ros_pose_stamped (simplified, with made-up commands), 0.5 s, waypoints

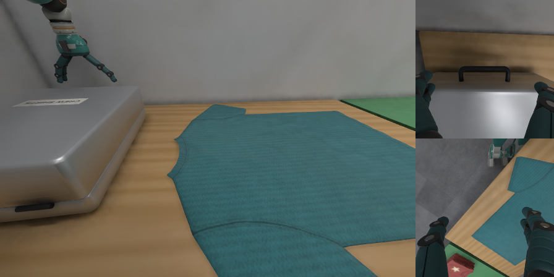R 383 -215 306, 0 0 -100, 0 100 0, 126, tips 0 -75 146, 12 74 147, -12 74 147. L 336 782 142, 6 8 -100, 70 -71 -2, 126, tips 0 92 134, 12 -91 135, -12 -91 135. Base. Head 40 33. Camera 176 57 265, 64 54 -55, 64 -77 0
right_pose: {position: {x: 0.3829, y: -0.2153, z: 0.3065}, orientation: {x: 0.000, y: 1.000, z: 0.000, w: 0.001}}
right_gripper: {position: 0.1261}
right_thumb: {thumb_x: 0.0000, thumb_y: -0.0749, thumb_z: 0.1456}
right_index: {index_x: 0.0115, index_y: 0.0736, index_z: 0.1467}
right_middle: {middle_x: -0.0115, middle_y: 0.0736, middle_z: 0.1467}
left_pose: {position: {x: 0.3364, y: 0.7822, z: 0.1418}, orientation: {x: -0.925, y: -0.377, z: -0.041, w: 0.025}}
left_gripper: {position: 0.1261}
left_thumb: {thumb_x: 0.0000, thumb_y: 0.0925, thumb_z: 0.1338}
left_index: {index_x: 0.0115, index_y: -0.0915, index_z: 0.1348}
left_middle: {middle_x: -0.0115, middle_y: -0.0915, middle_z: 0.1348}
base: {forward: 0.0000, left: 0.0000, turn_left: 0.000}
head: {pan: 0.699, tilt: 0.577}

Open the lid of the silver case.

right_pose: {position: {x: 0.3828, y: -0.2153, z: 0.3065}, orientation: {x: 0.000, y: 1.000, z: 0.000, w: 0.001}}
left_pose: {position: {x: 0.3362, y: 0.7818, z: 0.0748}, orientation: {x: -0.923, y: -0.381, z: -0.040, w: 0.025}}
left_thumb: {thumb_x: 0.0000, thumb_y: 0.0925, thumb_z: 0.1337}
left_index: {index_x: 0.0115, index_y: -0.0918, index_z: 0.1346}
left_middle: {middle_x: -0.0115, middle_y: -0.0918, middle_z: 0.1345}
base: {forward: 0.0000, left: -0.0001, turn_left: 0.000}
head: {pan: 0.698, tilt: 0.577}
